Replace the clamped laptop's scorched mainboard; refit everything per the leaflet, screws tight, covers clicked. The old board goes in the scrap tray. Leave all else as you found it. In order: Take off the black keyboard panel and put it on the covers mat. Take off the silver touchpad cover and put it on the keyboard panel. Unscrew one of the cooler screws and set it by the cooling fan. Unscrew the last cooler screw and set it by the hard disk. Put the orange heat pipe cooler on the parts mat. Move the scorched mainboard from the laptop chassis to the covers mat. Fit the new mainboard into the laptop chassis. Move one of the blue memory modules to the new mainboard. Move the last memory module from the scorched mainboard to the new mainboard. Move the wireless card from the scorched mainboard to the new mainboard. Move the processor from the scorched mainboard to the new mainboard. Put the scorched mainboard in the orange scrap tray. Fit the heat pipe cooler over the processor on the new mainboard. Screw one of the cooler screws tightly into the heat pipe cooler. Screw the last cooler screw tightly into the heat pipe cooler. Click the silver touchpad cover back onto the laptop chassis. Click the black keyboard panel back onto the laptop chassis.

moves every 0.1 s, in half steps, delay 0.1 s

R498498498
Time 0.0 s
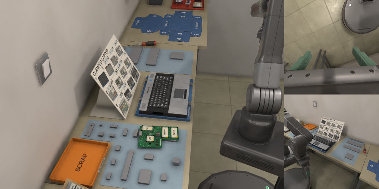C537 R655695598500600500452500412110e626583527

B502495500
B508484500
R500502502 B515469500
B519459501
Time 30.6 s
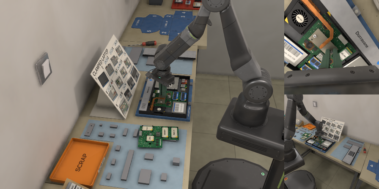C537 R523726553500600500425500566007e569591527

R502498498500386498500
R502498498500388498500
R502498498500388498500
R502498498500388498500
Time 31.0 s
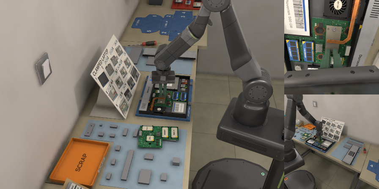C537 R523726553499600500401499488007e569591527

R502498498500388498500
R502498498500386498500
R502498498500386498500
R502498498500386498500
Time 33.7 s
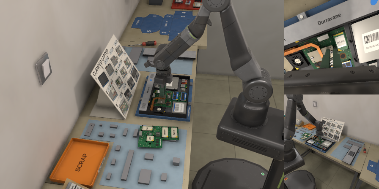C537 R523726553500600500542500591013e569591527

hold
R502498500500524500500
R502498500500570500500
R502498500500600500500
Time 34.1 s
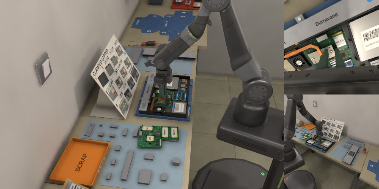C537 R523726553500600500554500584017e569591527

R500496498502610500500
R500496498502612500500
R502498500500612500500
R502500502500612500500
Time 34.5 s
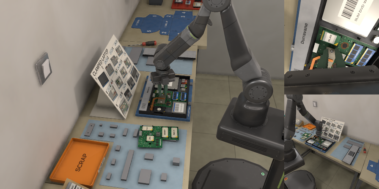C537 R523725553500600500600500507017e569591526

R502500500500612500500
R502498498500612500500
R502498498500612500500
R502498500500612500500
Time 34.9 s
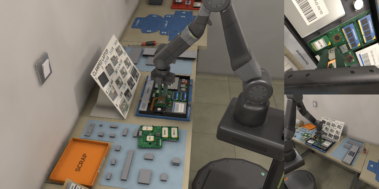C537 R523725553500600500579500439017e569591527

R502500500500612500500
R502500500500612500500
R502500500500612500500
R502498500502612500500
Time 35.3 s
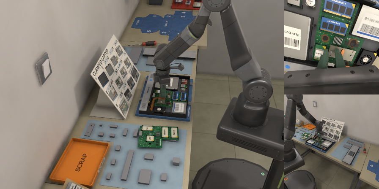C537 R523725553500600500507500400017e569591527

R502498500500610500500
R502498500500610500500
R502498500500612500500
R500498498500612500500
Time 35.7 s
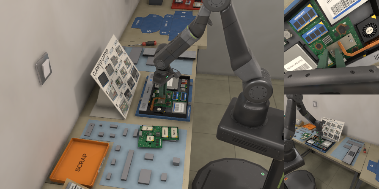C537 R523725553500600500431500427017e570591527

R500500500500612500500
R502500500500612500500
R502498500500612500500
R502498500500612500500
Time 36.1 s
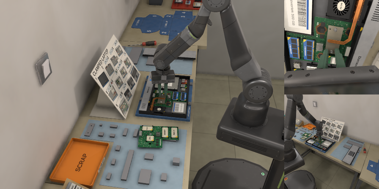C537 R523725553500600500400500502017e569591527

R502498500502612500500
R502500500502612500500
R502500498500612502500
R502500500500612502500
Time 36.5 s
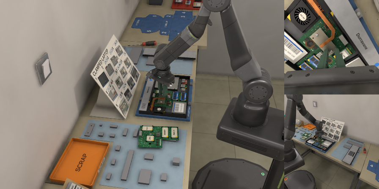C537 R523725553500600500435500576017e569591526

R502500500500612500500
R502500500500586500500
R502500500500542500500
R502500500
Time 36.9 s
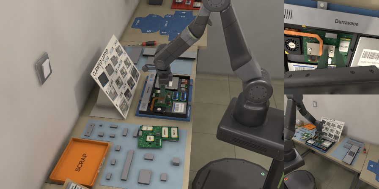C537 R523726553500600500499500600017e569591527

hold
R500500498500500500483
hold
R502498500
hold
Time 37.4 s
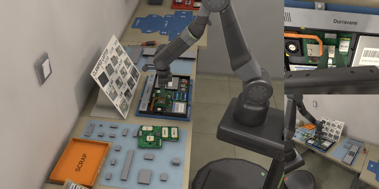C537 R523726553500600500500500600017e569591527

hold
hold
R502498500500492500500
R502498500500452500500
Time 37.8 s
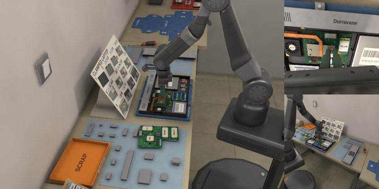C537 R523726553500600500500500600007e569591527

R502498500500412500500
R502498500500392500500
R502498500500388500500
R502498500500388500500
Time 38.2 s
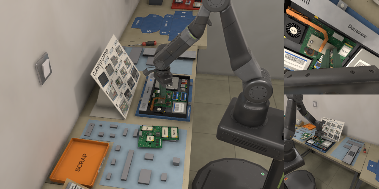C537 R523726553500600500448500585006e569591526

R502498500500388500500
R502498500500388500500
R502498500500388500500
R502498500500388498500
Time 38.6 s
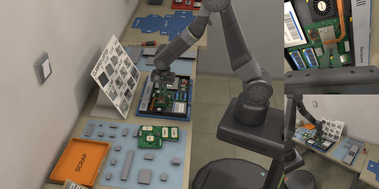C537 R523726553500600500402499519006e569591526

R502498500500388498500
R502498500500388500500
R502498500500388500500
R502498500500388500500
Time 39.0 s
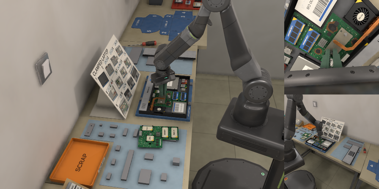C537 R523726553500600500420500440006e569591527

R502498500500388500500
R502498500500388500500
R502498500500388500500
R502498500500388500500
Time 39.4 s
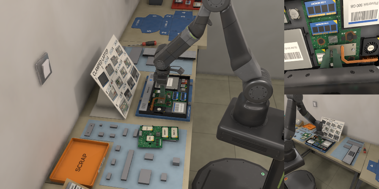C537 R523726553500600500491500400006e569591527

R502498500500388500500
R502498500500388500500
R502498500500388500500
R502498500500388500500
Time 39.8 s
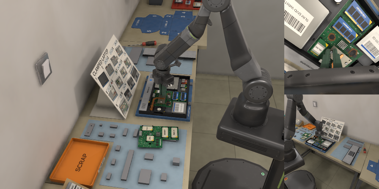C537 R523726553500600500575500434006e569591527

R502498500500388500500
R502498500500388500500
R502498500500388500500
R502498500500388500500
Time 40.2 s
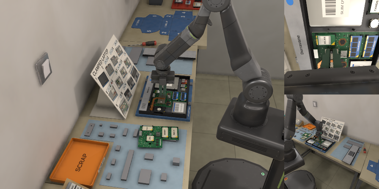C537 R523726553500600500600500501007e569591527

R502498500500388500500
R502498500500388500500
R502498498500396500500
R502498498500436500500
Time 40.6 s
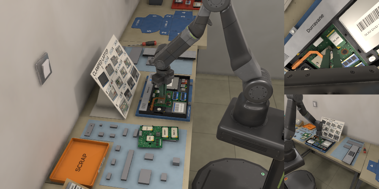C537 R523726553500600500566500575007e569591527

R502498498500476500500
hold
hold
R502498500500502500511
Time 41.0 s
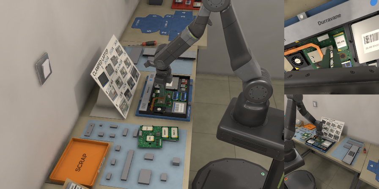C537 R523726553500600500541500591006e569591527

hold
hold
hold
R502500498500508500500
R502498498500546500500
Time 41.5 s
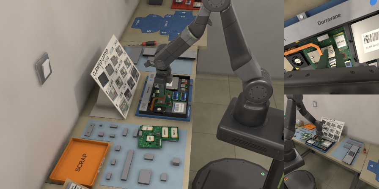C537 R523725553500600500543500590017e569591527

R502496500500588500500
R502496500500608500500
R502498500500612500500
R500500500500612500500
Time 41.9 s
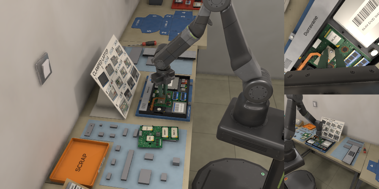C537 R523725553500600500593500537017e570591526

R500500500500612500500
R502498500500612500500
R502498500500610500500
R502498500500610500500
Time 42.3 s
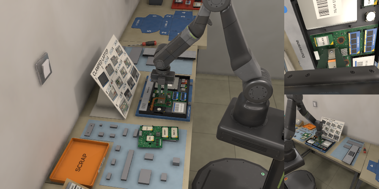C537 R523725553500600500594500466017e569591527

R502500500500612500500
R502500500500612500500
R502498500500612500500
R502498498500612500500
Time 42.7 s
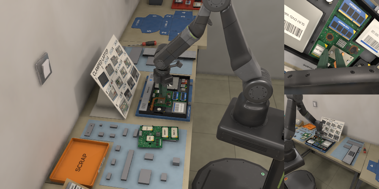C537 R523725553500600500538500408017e569591527

R502498498500612500500
R502498500500612500500
R502498500500612500500
R502500500500612500500
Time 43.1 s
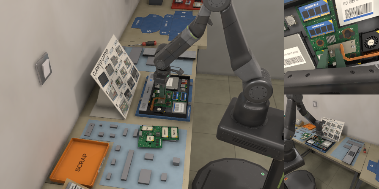C537 R523725553500600500457500410017e570591526

R502500500500612500500
R502500500500612500500
R500498500500612500500
R500498500500610500500
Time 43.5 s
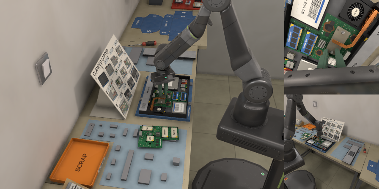C537 R523725553500600500404500472017e569591526

R502498500500610500500
R502500500500612500500
R502498500500612502500
R502498498500612502500
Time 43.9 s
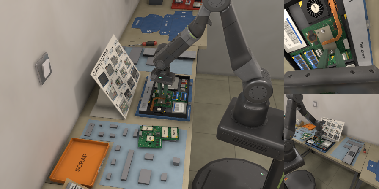C537 R523725553500600500414500552017e569591527

R502498498500612500500
R502500500500612500500
R502502500500604500500
R502502500500566500500
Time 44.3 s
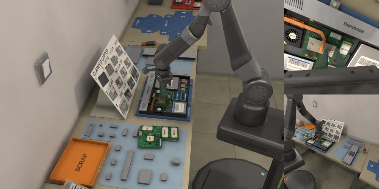C537 R523725553500600500481500598017e570591527

hold
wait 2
R502498500500500500483
hold
hold
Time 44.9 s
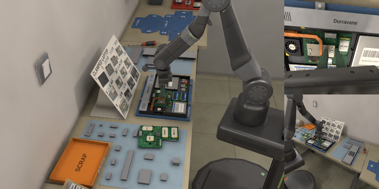C537 R523726553500600500500500600017e569591527

hold
hold
hold
R502500500500474500500
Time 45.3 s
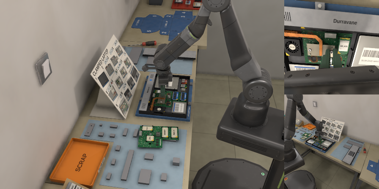C537 R523726553500600500500500600007e569591527

R502500500500430500500
R502500500500400500500
R502500500500390500500
R502500500500388500500
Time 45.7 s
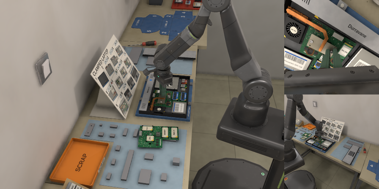C537 R523726553500600500439500580007e569591527

R502500500500388500500
R502500500500390500500
R502500500500390500500
R502500498500388500500
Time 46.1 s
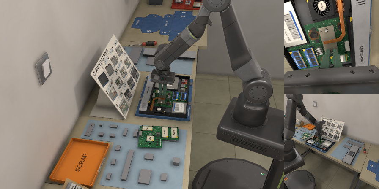C537 R523726553500600500400500509007e569591526

R502500498500388500500
R502500500500388500500
R502500500498388500500
R502500500498388500500
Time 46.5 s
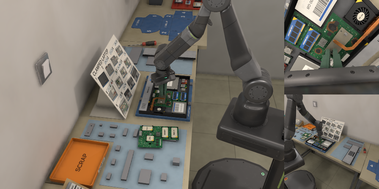C537 R523726553500600500420500440007e569591526

R502500500500388500500
R502500500502388500500
R502500500502388500500
R502500500500388500500
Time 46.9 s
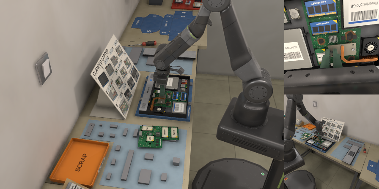C537 R523725553500600500491500400007e569591527

R502500500500388500500
R502500500500388500500
R502500500500388500500
R502500500500388500500
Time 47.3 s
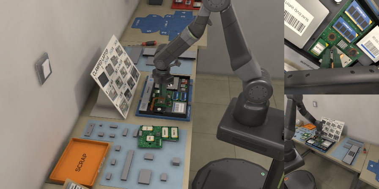C537 R523725553500600500568500427007e569591527

R502500500500388500500
R502500500500388500500
R502500500500388500500
R502500500500390500500
